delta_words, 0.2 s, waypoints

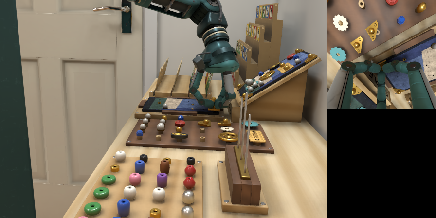R 131 226 823, 0 100 0, -41 0 91, 7, tips 0 -12 136, 11 6 136, -9 5 137. Base. Camera 248, 0 27 96, 100 -2 0

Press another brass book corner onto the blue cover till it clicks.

R down 7 tipaway 0 close 7t500502499i498498498m502499499 B500500500
